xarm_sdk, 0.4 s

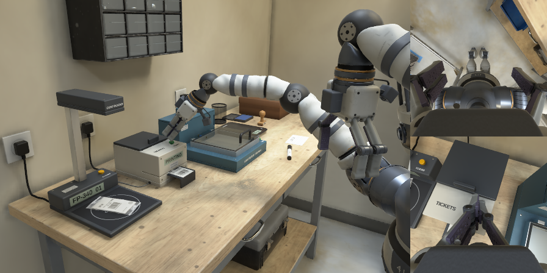R 542 -605 150, 55 -28 -78, -45 -89 0, 0. L 281 -3 274, 0 0 -100, 0 -100 0, 120. Camera 642 509 523, -19 -93 -33, -98 20 0
right.set_servo_cartesian([542.0, -604.7, 149.7, 179.9, -38.4, -26.5])
right.set_gripper_position(0)
left.set_servo_cartesian([281.1, -3.0, 274.2, 179.9, -0.1, 0.0])
left.set_gripper_position(850)

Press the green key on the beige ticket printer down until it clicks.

right.set_servo_cartesian([541.9, -604.7, 157.7, 179.7, -38.1, -26.4])
right.set_gripper_position(2)
